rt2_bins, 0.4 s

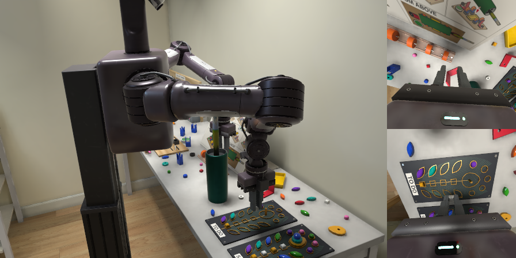R 382 -106 876, 0 0 -100, 97 25 0, 12. L 359 263 921, 0 -1 -100, 54 -84 1, 28. Base. Camera 96 -957 1460, 11 94 -33, 99 -13 -5

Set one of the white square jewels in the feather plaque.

0 128 149 106 128 128 128 255 87 184 127 128 128 100 190 128 128 128
